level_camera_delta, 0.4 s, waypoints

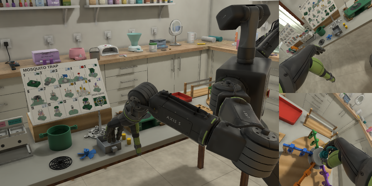R 587 521 1610, 1 100 0, -28 0 96, 26, tips 15 28 124, 20 70 125, 4 69 125, -12 64 121, -27 66 109. L -51 428 723, 0 100 0, 64 0 -76, 96, tips 15 12 123, 21 -106 124, 4 -106 125, -13 -107 122, -28 -104 102. Base. Camera 646, -1 33 94, 100 2 0

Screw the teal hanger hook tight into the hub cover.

R501499501500526501485t504529488i500480495m501492497r500500500l500500500 L501500499 B500500500
